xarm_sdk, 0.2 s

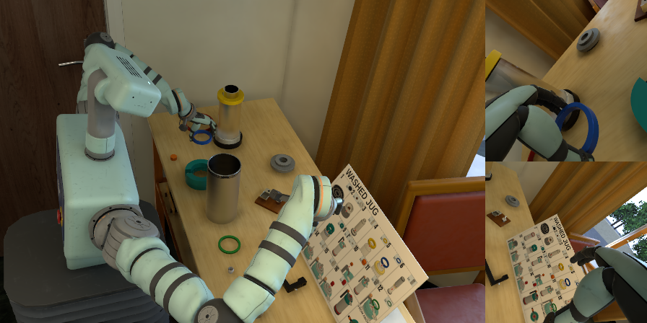R 479 -309 410, 0 -1 -100, 85 53 -1, 81, tips 13 -13 101, 17 96 98, 3 102 95. L 416 429 92, 1 7 -100, -99 -13 -1, 65, tips 12 0 104, 18 -77 105, 3 -78 105. Base. Camera 15 -978 1290, 28 69 -67, 95 -31 7
right.set_servo_cartesian([478.8, -309.0, 410.2, -179.4, 0.6, 122.0])
right.set_gripper_position(850)
right.move_thumb(12.9, -13.2, 100.8)
right.move_index(17.3, 95.8, 97.5)
right.move_middle(3.3, 102.5, 94.9)
left.set_servo_cartesian([416.0, 428.5, 92.4, -179.1, 4.0, -82.7])
left.set_gripper_position(688)
left.move_thumb(12.2, 0.4, 104.3)
left.move_index(18.0, -76.8, 105.2)
left.move_middle(3.4, -77.9, 105.1)
base.move(0.0, 0.0, 0.0)

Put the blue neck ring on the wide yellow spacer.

right.set_servo_cartesian([472.8, -256.3, 391.8, -179.8, 0.3, 124.5])
right.move_thumb(12.9, -28.2, 91.8)
right.move_index(17.3, 106.8, 92.5)
right.move_middle(3.3, 107.5, 93.9)
left.set_servo_cartesian([427.9, 419.2, 143.9, -179.2, 4.0, -87.7])
left.set_gripper_position(533)
left.move_thumb(12.6, -13.2, 104.9)
left.move_index(17.6, -67.7, 105.1)
left.move_middle(3.5, -74.8, 105.1)
base.move(-0.1, -0.1, 0.0)
